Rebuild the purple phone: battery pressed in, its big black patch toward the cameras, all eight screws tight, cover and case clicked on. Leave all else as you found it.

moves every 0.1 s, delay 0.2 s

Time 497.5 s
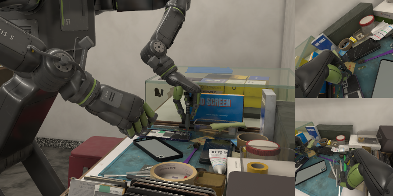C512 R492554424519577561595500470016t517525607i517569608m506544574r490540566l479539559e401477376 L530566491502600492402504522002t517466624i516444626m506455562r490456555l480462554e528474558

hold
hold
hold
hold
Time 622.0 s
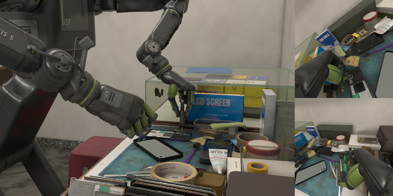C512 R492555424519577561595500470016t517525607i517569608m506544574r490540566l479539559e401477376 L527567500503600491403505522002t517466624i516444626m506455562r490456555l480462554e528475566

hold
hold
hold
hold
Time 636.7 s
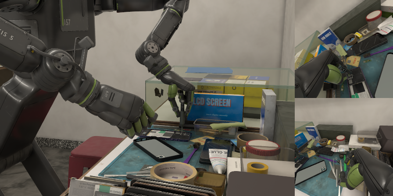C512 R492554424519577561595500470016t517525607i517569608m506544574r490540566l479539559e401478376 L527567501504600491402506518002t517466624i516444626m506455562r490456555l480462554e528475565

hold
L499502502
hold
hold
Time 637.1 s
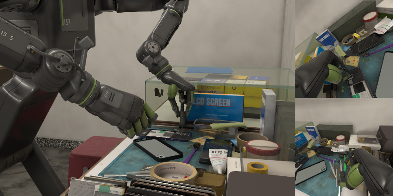C512 R492554424519577561595500470016t517525607i517569608m506544574r490540566l479539559e401478376 L527567500504600491402506521002t517466624i516444626m506455562r490456555l480462554e528475566

hold
hold
hold
hold
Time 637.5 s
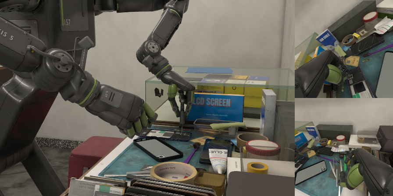C512 R492554424519577561595500470016t517525607i517569608m506544574r490540566l479539559e401478376 L527567501504600491402506521002t517466624i516444626m506455562r490456555l480462554e528475566

L499500501e500505503
L499498501e499506507
L500495502e499505507
L500493502500498500500e499503506
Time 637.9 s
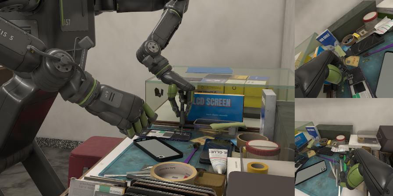C512 R492554424519577561595500470016t517525607i517569608m506544574r490540566l479539559e401478376 L527566500504600491402505521002t517466624i516444626m506455562r490456555l480462554e528476568

L499495501500492500500e500505498
L498497501500485500500
L499498501500475500500
L499499501500466500500e501515472
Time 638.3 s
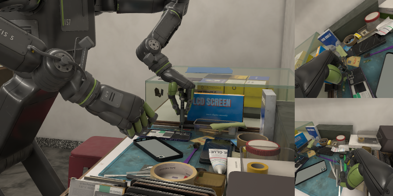C512 R492554424519577561595501470016t517525607i517569608m506544574r490540566l479539559e401478376 L527565501504600492401505514002t517466624i516444626m506455562r490456555l480462554e528479567

L498499500500457500500e499518463
L498498500500450500500e497518462
L497498501500446500500e496509461
L497498500500445500500e495505464
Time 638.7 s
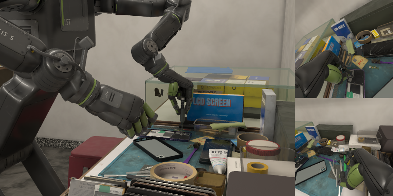C512 R492555424519577561595500470016t517525607i517569608m506544574r490540566l479539559e401478376 L527565501507600494405505469002t517466624i516444626m506455562r490456555l480462554e528484557

L498498499500445500500e495501469
L499499500500445500500e495499475
L499499500500446500500e496498482
L499499500500446500500e497502489
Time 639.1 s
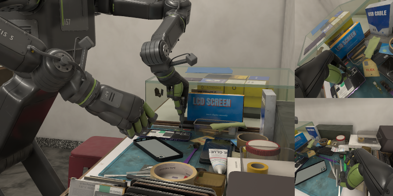C512 R492554424519577561595500470016t517525607i517569608m506544574r490540566l479539559e401478376 L526564501509600501457505410002t517466624i516444626m506455562r490456555l480462554e526487543

L499499499500445500500
L499500499499446500500
L500500500499446500500
L500500501500445500500
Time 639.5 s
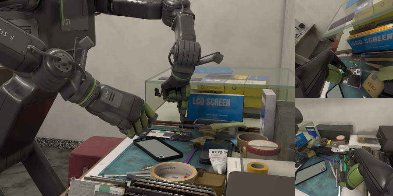C512 R492554424519577561595500470016t517525607i517569608m506544574r490540566l479539559e401477376 L526564500506600508536505407002t517466624i516444626m506455562r490456555l480462554e524488538

L500500500500446500500
L501501500499447500500
L501500501499453500500
L500500502500461500500
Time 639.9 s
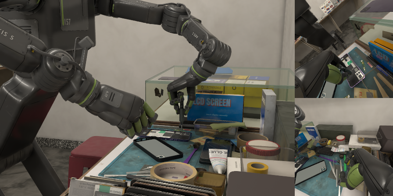C512 R492554424519577561595500470016t517525607i517569608m506544574r490540566l479539559e401477376 L526564499498600510593505463002t517466624i516444626m506455562r490456555l480462554e525494547

L499499501500471500500
L500499501500479500500
L500499501499489499500
hold
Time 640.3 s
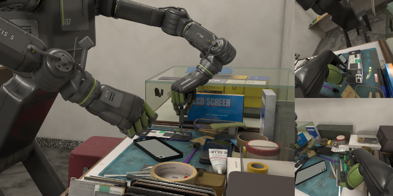C512 R492554424519577561595500470016t517525607i517569608m506544574r490540566l479539559e400477376 L526565499493599507598506521002t517466624i516444626m506455562r490456555l480462554e526496561

L499499501
hold
hold
L500501502
L500503502
